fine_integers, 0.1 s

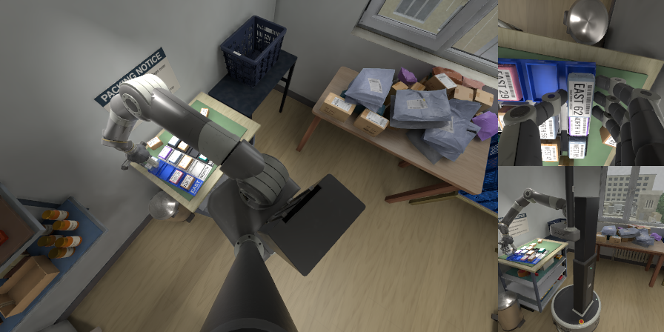R 638 309 86, 1 0 -100, 93 38 1, 42, tips 0 -34 176, 30 31 178, 0 31 179, -30 31 178. Base. Camera -18 120 984, 27 -24 -93, -66 -75 0
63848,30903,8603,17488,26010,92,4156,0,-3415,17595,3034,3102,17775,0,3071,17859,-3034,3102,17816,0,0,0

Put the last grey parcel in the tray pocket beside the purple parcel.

63757,30961,6963,17494,26012,83,2711,0,-2973,17510,3034,2942,17759,0,2792,17771,-3034,2873,17777,1,0,0
